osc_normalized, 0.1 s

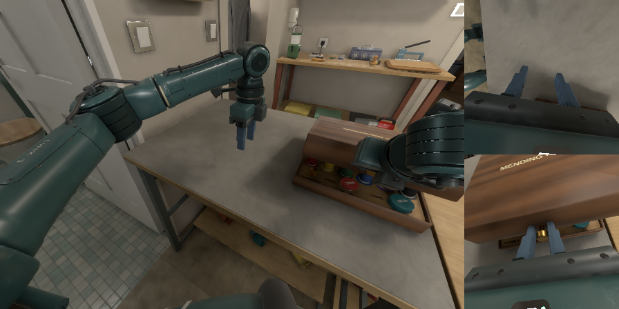R 452 -223 139, 67 -23 -70, -33 -94 -1, 22. L 537 67 115, 0 1 -100, 95 -32 0, 49. Base. Head 12 38. Camera 114 18 395, 77 16 -61, 21 -98 0

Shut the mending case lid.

[-0.018, 0.005, -0.072, 0.004, 0.007, 0.000, 0.72, 0.000, 0.000, 0.000, 0.000, 0.000, 0.000, 0.11, 0.000, 0.000, 0.000, 0.000, 0.000]
